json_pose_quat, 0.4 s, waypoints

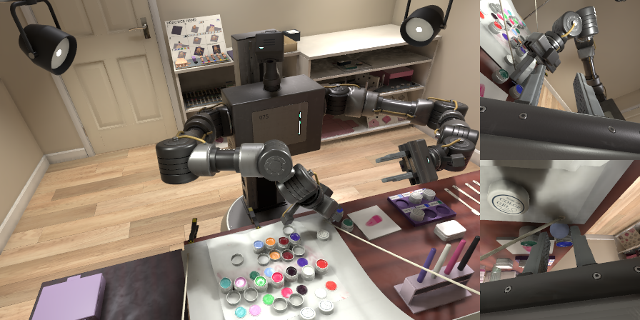R 522 -3 20, -13 60 -79, -94 -32 -9, 31. L 538 125 150, -3 -100 0, -70 2 71, 41. Base. Camera 1029 -355 623, -81 17 -57, 26 96 -8
{"right": {"position": [0.522, -0.003, 0.020], "rotation": [0.221, -0.780, 0.537, 0.233], "gripper": 0.031}, "left": {"position": [0.538, 0.125, 0.150], "rotation": [0.659, 0.649, -0.279, 0.260], "gripper": 0.041}, "base": [0.000, 0.000, 0.000]}

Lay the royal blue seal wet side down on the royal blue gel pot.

{"right": {"position": [0.521, 0.000, 0.015]}}
